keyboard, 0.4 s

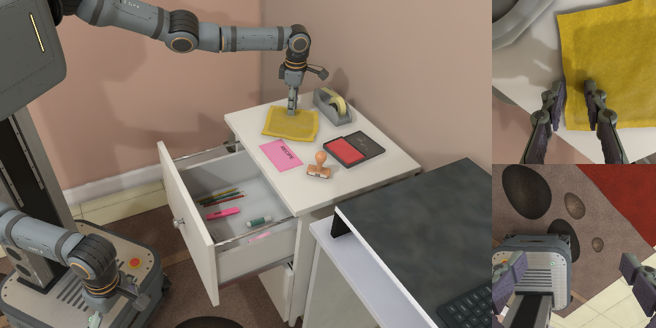R -282 864 462, 0 100 0, -41 0 -91, 106. L 144 758 1126, 0 100 0, -25 0 -97, 26. Camera 1048, 0 67 75, 100 0 0

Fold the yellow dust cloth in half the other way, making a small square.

L> a1 s3 x26
